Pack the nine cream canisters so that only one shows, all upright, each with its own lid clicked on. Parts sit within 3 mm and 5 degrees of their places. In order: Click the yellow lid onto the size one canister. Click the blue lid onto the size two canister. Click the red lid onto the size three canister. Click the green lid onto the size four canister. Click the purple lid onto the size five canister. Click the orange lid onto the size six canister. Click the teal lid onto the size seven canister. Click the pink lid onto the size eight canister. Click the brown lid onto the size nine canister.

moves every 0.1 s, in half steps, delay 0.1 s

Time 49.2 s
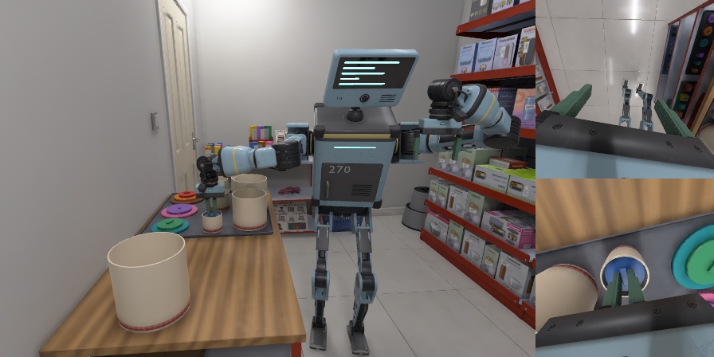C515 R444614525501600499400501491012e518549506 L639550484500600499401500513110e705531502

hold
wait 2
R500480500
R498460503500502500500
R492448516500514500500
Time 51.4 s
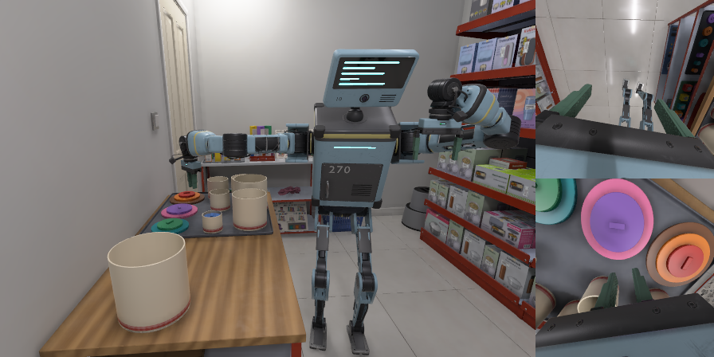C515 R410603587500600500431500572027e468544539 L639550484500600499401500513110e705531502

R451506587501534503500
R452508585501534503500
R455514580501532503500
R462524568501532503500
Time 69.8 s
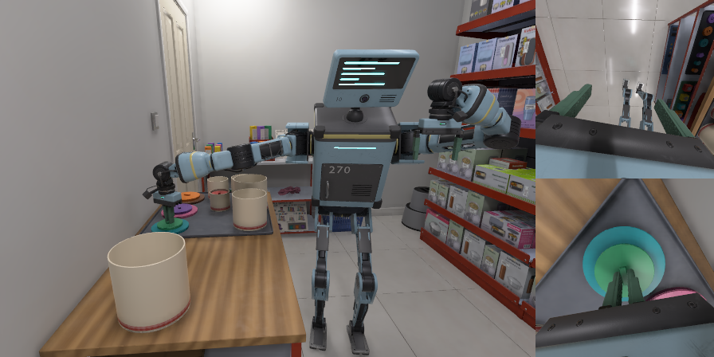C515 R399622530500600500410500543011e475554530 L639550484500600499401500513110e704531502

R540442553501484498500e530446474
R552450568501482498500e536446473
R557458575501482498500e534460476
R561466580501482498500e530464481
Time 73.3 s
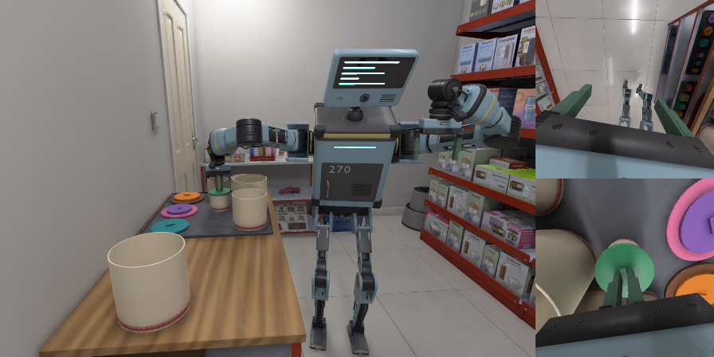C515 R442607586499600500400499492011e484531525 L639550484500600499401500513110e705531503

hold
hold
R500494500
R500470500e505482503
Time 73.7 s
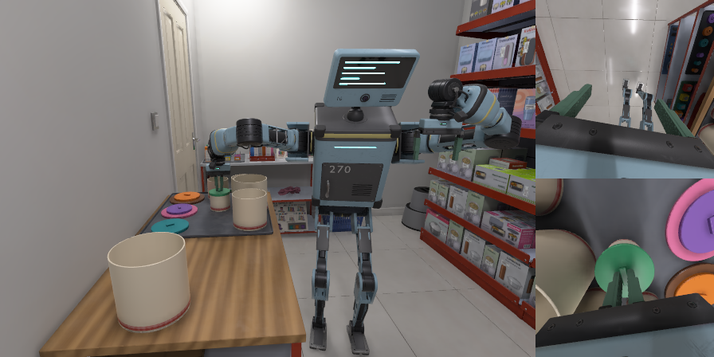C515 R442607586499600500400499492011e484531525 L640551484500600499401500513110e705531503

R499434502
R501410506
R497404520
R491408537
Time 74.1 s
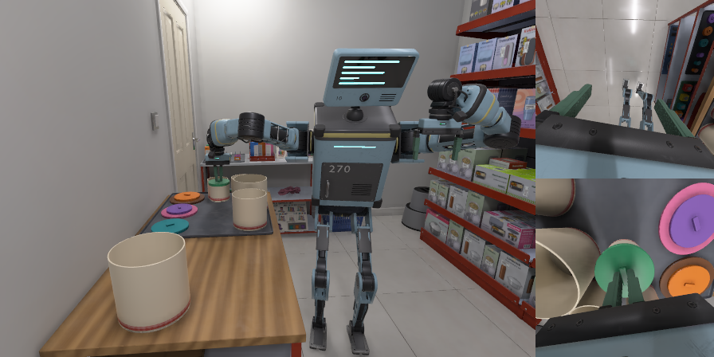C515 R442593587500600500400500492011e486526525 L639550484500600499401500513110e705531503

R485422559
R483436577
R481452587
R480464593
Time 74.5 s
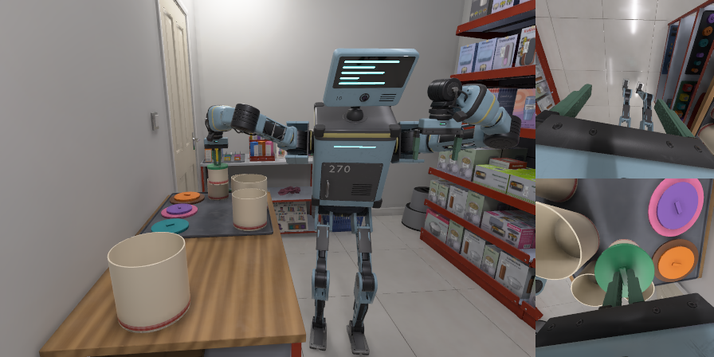C515 R439577601500600500400500492011e480518533 L639550484500600499401500513110e705531503

R479476595e448486581
R479486595500500500500e452490581
R482502583e459500571
R485516566e468506555
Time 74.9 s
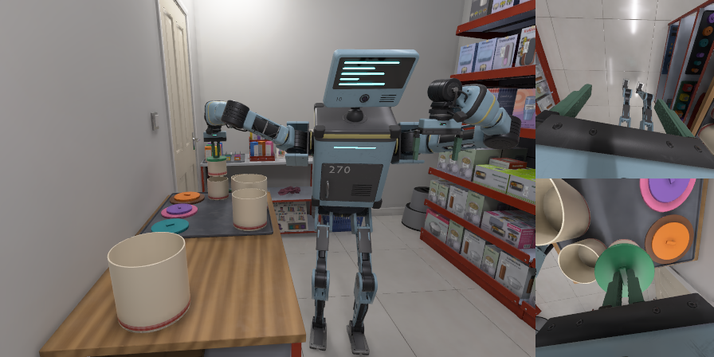C515 R435573622500600499400500492011e469515550 L639550484500600499401500513110e705531502

R492526540
R497526517
R500516504
hold
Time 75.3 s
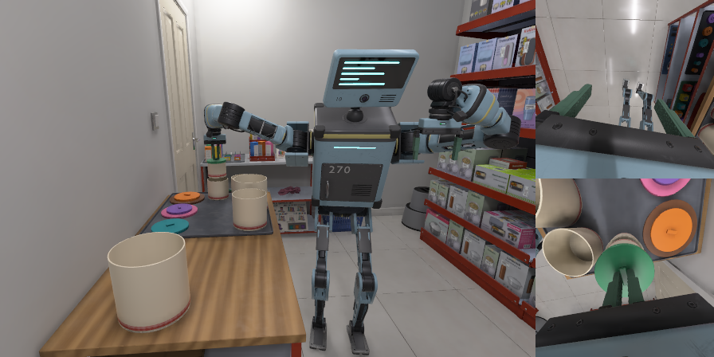C515 R433578629500600500400500491011e464517559 L639550484500600499401500513110e705531502

R500500500
hold
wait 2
R503506499
R503518499
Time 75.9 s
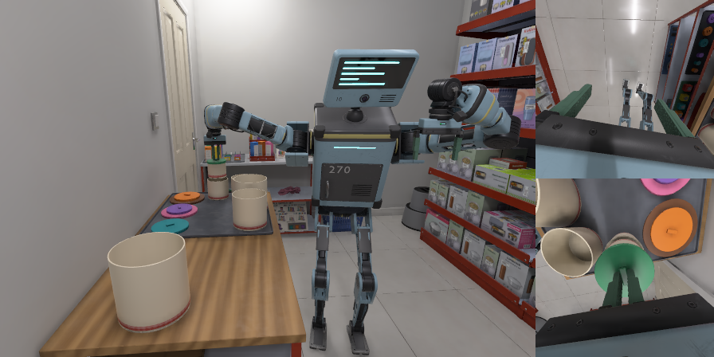C515 R433578629500600500400500492011e464517559 L639550484500600499401500513110e705531502

R502538501
R501556503
R500570500
R500570500
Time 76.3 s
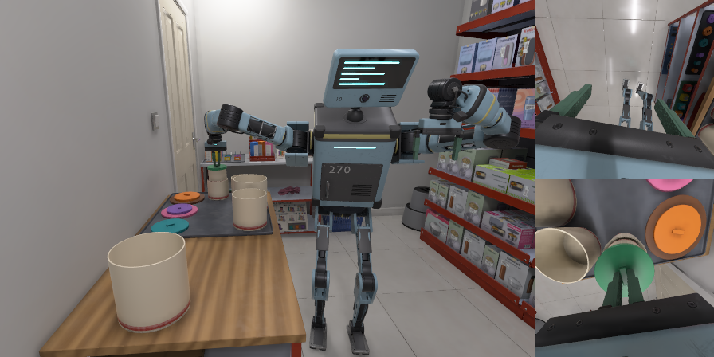C515 R433588630500600500400500492011e463519559 L639550484500600499401500513110e705531502

R500554500
R502536501
R501518498
hold
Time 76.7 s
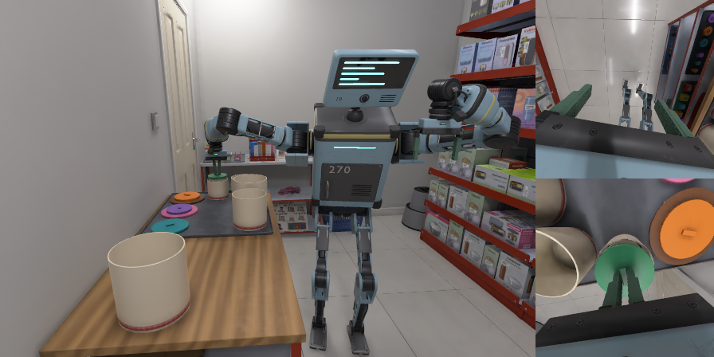C515 R433599629500600500400500492011e461522561 L639550484500600499401500513110e705531502

hold
hold
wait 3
R500502500
R497506501
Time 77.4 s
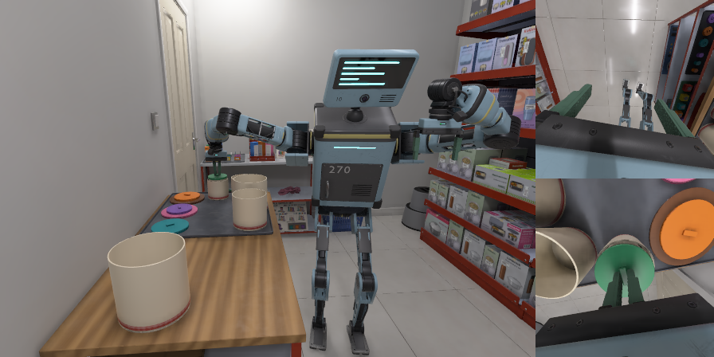C515 R433600629500600500400500492011e461523561 L639550484500600499401500513110e705531502

R497518501
R500528500
R502528501
R502524501
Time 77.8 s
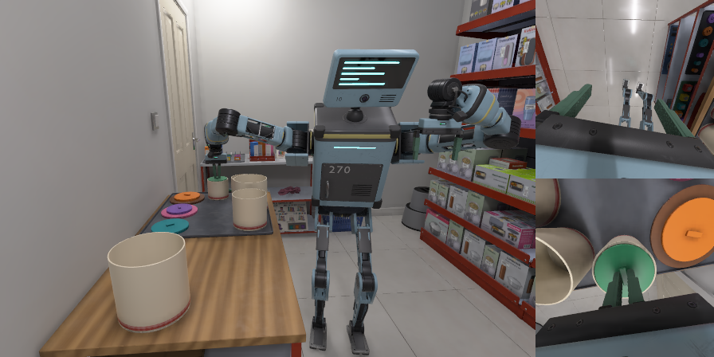C515 R433604629500600500400500492011e460524561 L639550484500600499401500513110e705531502

hold
hold
R500500500
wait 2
R500500500500500500516
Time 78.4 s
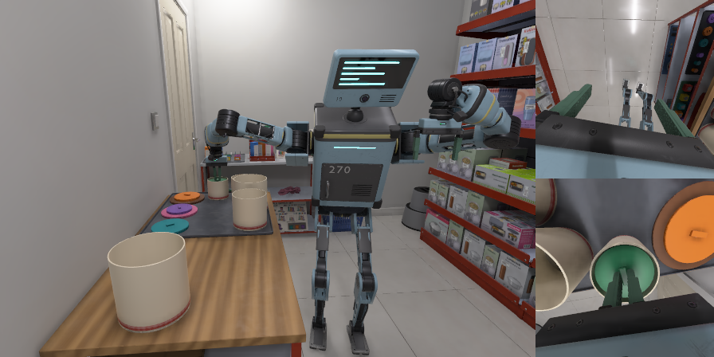C515 R433607629500600500400500492011e460524562 L639550484500600499401500513110e705531502

hold
hold
hold
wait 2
R500480500
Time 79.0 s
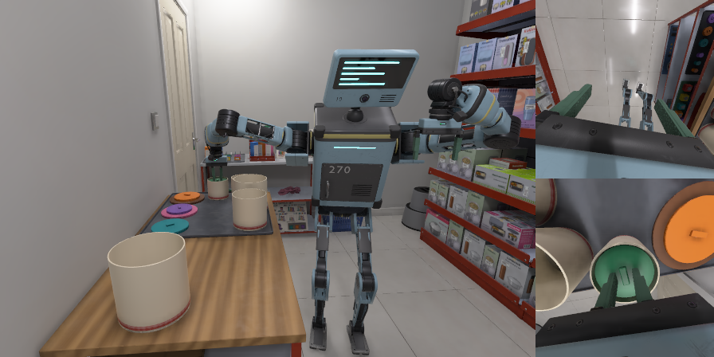C515 R433607629500600500400500492027e460524562 L639550484500600499401500513110e705531502

R498458496
R488450481500496500500
R475456464500492500500
R460476440500490500500
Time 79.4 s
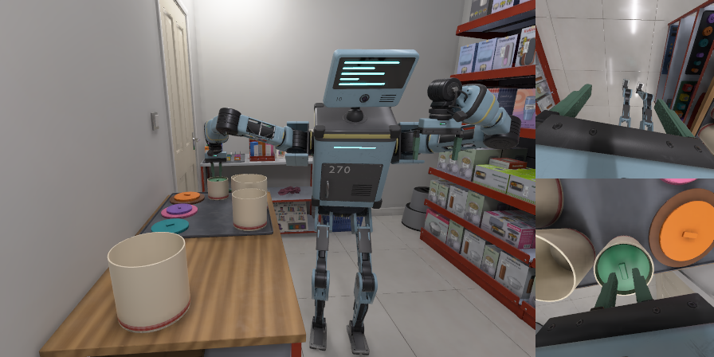C515 R432600628500600500400499490027e461523560 L639550484500600499401500513110e705531502

R447498422500490500500
R444514416500490500500
R444520416500490500500
R442522415500490500500
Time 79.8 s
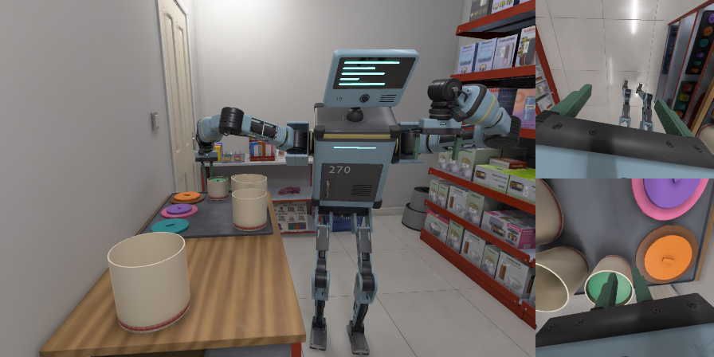C515 R422598613500600500401500483027e465522552 L639550484500600499401500513110e705531502

R442522415500490500500
R444522416500490500500
R444524416500490500500e503516488
R446528417499490502500
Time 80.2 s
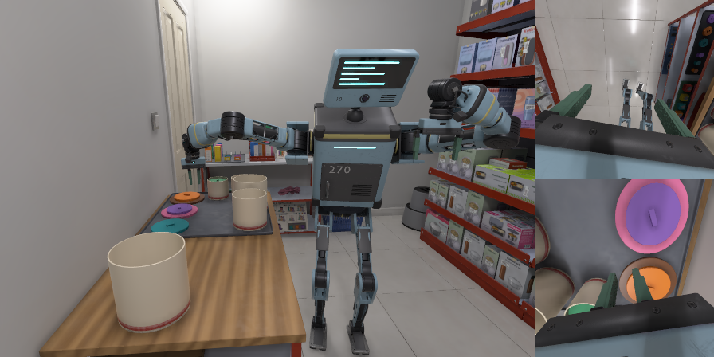C515 R409602594500600501403500476027e466527546 L639550484500600499401500513110e705531502

R448532421499492502500
R456540435500492500500
R465544450498490499500
R480542471497492501500
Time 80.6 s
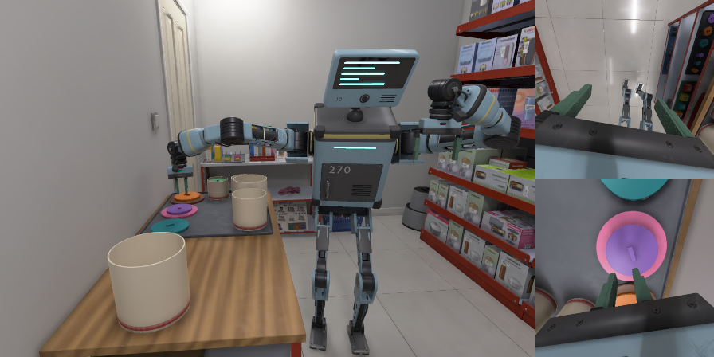C515 R398609577500600501405501469027e465533545 L639550484500600499401500513110e705531502

R492534490499494502500
R498518499
hold
hold
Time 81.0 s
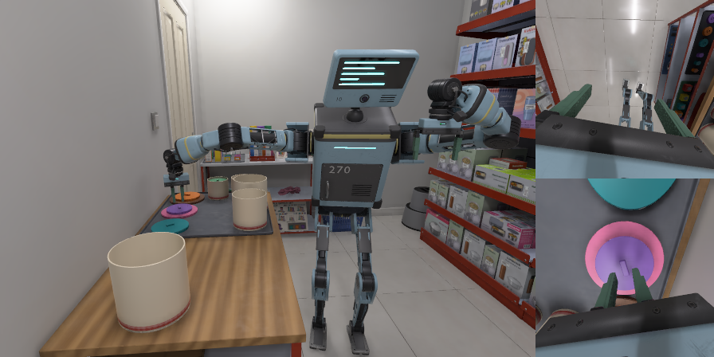C515 R396616573500600500406500465027e464537546 L639550484500600499401500513110e705531502

hold
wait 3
R501514498500496500500
R501526498500494500500
R500534500500496500500
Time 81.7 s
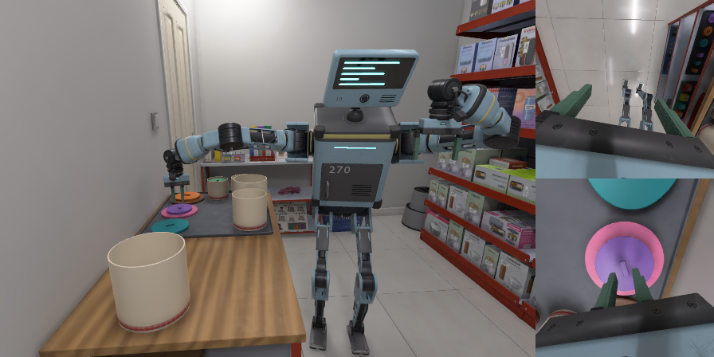C515 R396617573500600500407500464027e464538546 L639550484500600499401500513110e704531502

R499534502500498500500
R499520502
hold
hold
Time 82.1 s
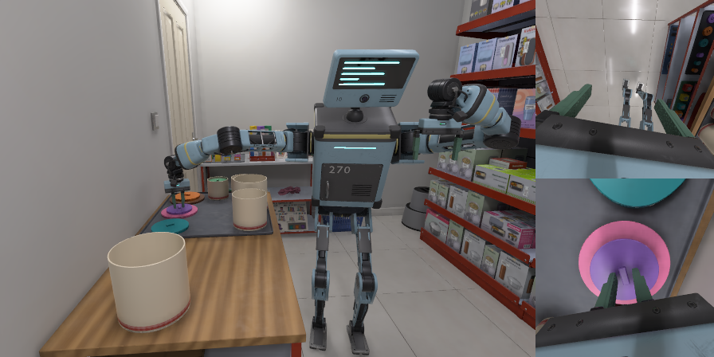C515 R396624573500600500408500462027e463541547 L639550484500600499401500513110e704531502

R500500500
hold
hold
R500500500500500500473
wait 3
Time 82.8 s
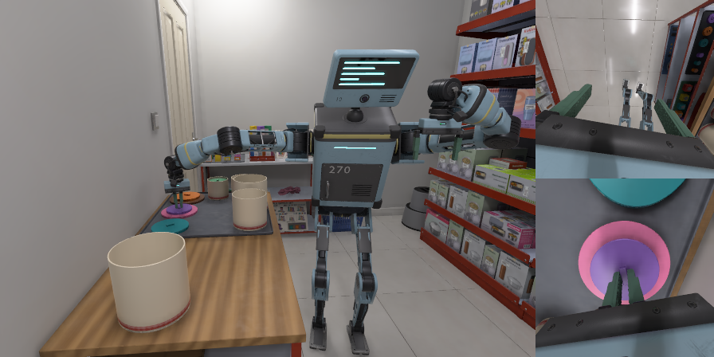C515 R396623573500600500408500462012e463541547 L639550484500600499401500513110e704531502

hold
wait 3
R502478501500502500500
R504454505500504500500
R513432517500508500500
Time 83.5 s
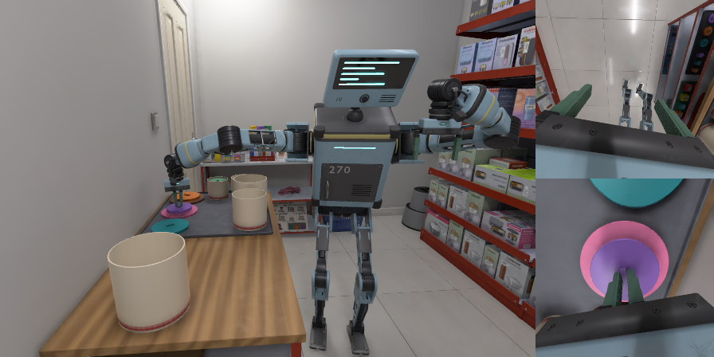C515 R396620573500600500407500463011e463540546 L639550484500600499401500513110e704531502

R522422533500510500500
R534428552500510500500
R545442568501510498500
R553456578501510498500
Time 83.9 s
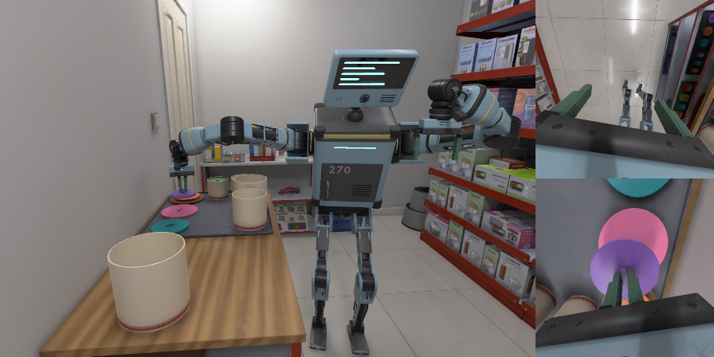C515 R402605582499600500405499469011e466531545 L639550484500600499401500513110e704531502

R555466581501510498500
R556470584500510500500
R556472584500510500500e497470524
R556474584501510498500
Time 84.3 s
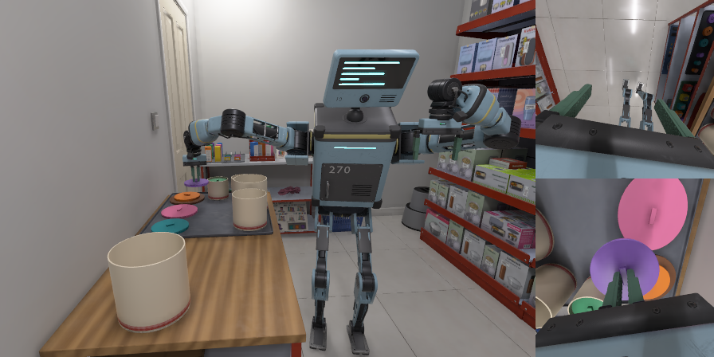C515 R414598600499600500403499477011e467524547 L639550484500600499401500513110e704531502

R555476586501510498500
R557482587500510500500
R556488584500510500500
R549506573501510498500
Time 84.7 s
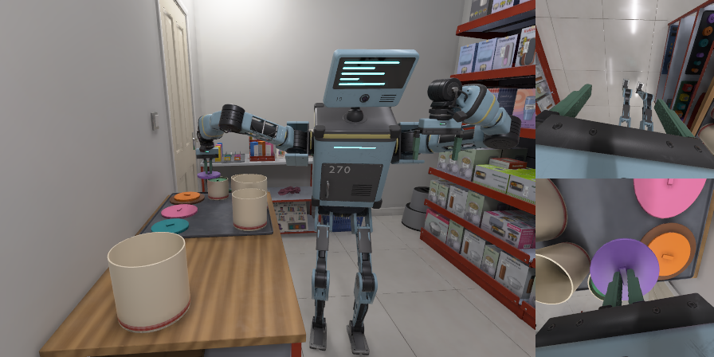C515 R426593619499600500401499484011e465519554 L639550484500600499401500513110e705531502

R538522556501510498500
R522532533500508500500
R508530514500506500500
R502520504
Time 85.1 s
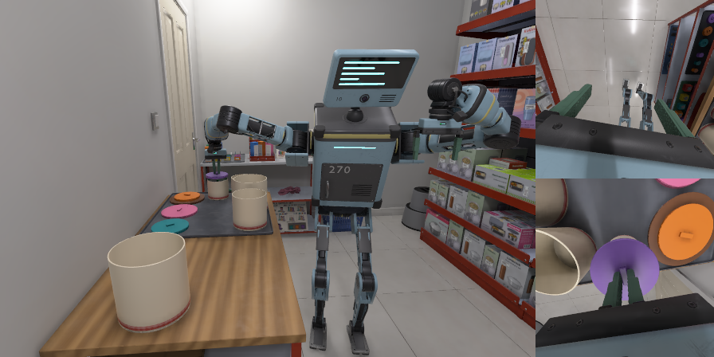C515 R433597629500600500401500490011e462521560 L639550484500600499401500513110e705531502

hold
hold
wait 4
R500502500
R500504500
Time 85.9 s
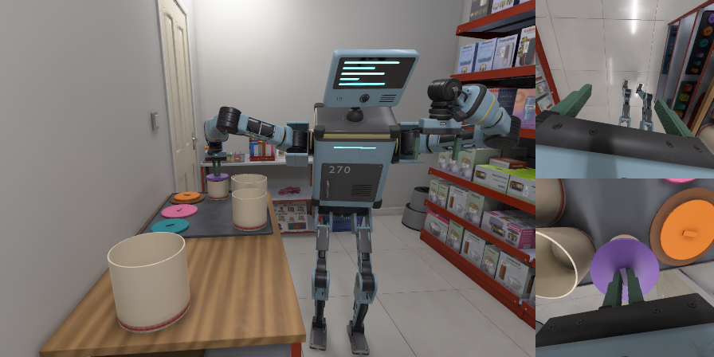C515 R433600629500600500400500491011e461522561 L639550484500600499401500513110e705531502

R500508500
R500508500
R500508500
R500506500
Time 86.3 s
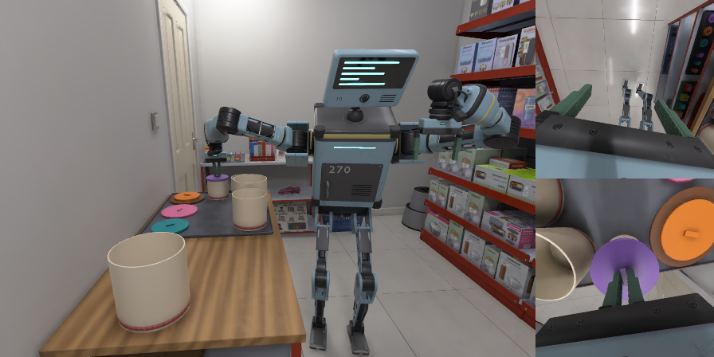C515 R433601629500600500400500491011e461522561 L639550484500600499401500513110e705531502

R502504501
hold
hold
hold
R498508499
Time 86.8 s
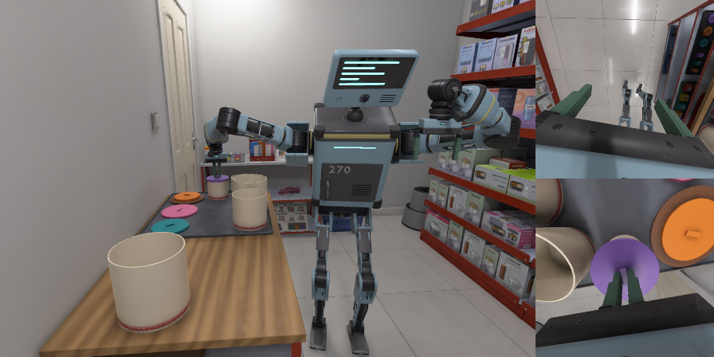C515 R433602629500600500400500491011e461522561 L639550484500600499401500513110e705531502

R500516500
R500518500
R500520500
hold
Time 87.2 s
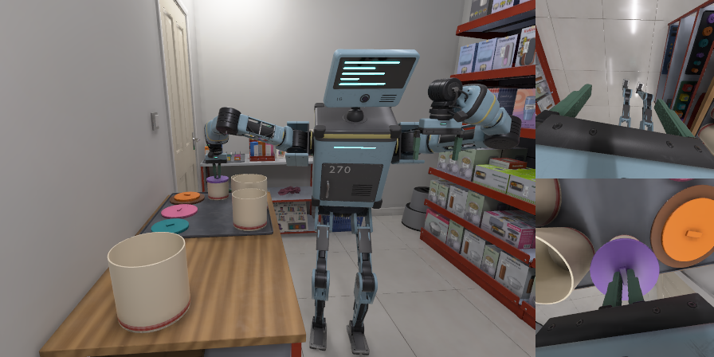C515 R433603629500600500400500491011e460523562 L640550483500600499401500513110e705531502

hold
R500496500
R500470500500502500500
R498432499500514500500
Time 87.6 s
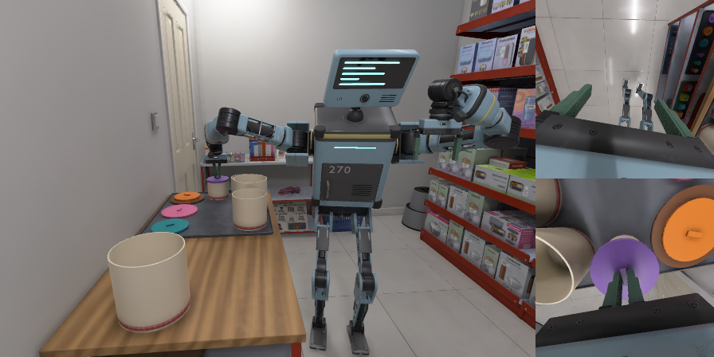C515 R433603629500600500400500491011e460523562 L639551484500600499401500513110e705531502

R501404498500526500500
R501392498502532501500
R504392498502532501500
R515396495500532500500e515476491
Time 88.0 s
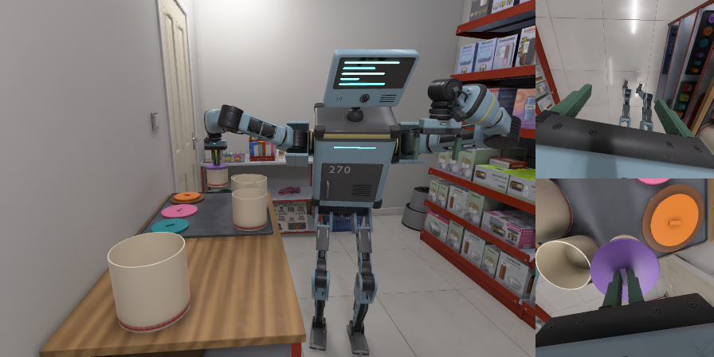C515 R433582629500600500401500511011e463520559 L639550484500600499401500513110e705531502

R533404492499532502500e518472490
R560428487499532502500
R586456483500532500500
R598484478500532500500
